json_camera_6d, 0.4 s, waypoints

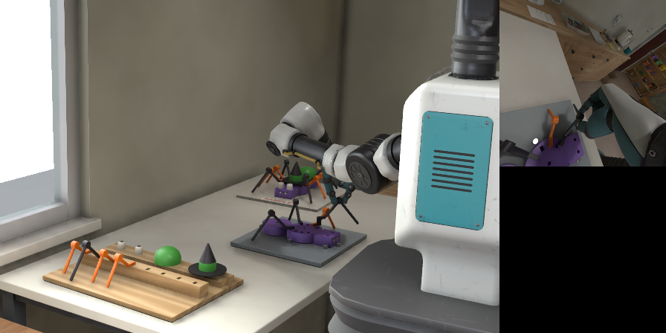R 215 77 1995, -1 97 25, 97 -5 23, 3, tips 16 35 124, 16 60 125, 7 45 62, -10 42 56, -22 42 51. Base. Camera 663, 3 -97 -24
{"arm": {"position": [0.215, 0.077, 1.995], "rotation": [-0.232, -0.242, 0.942, 0.973, -0.046, 0.228], "gripper": 0.003, "thumb": [0.016, 0.035, 0.124], "index": [0.016, 0.060, 0.125], "middle": [0.007, 0.045, 0.062], "ring": [-0.010, 0.042, 0.056], "little": [-0.022, 0.042, 0.051]}, "base": [0.000, 0.000, 0.000]}

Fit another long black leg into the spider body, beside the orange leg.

{"arm": {"position": [0.215, 0.081, 1.995], "rotation": [-0.225, -0.236, 0.945, 0.972, 0.007, 0.233], "gripper": 0.000, "thumb": [0.017, 0.046, 0.120], "index": [0.018, 0.049, 0.121], "middle": [0.007, 0.045, 0.063], "ring": [-0.011, 0.043, 0.056], "little": [-0.022, 0.042, 0.051]}, "base": [0.000, 0.000, 0.000]}
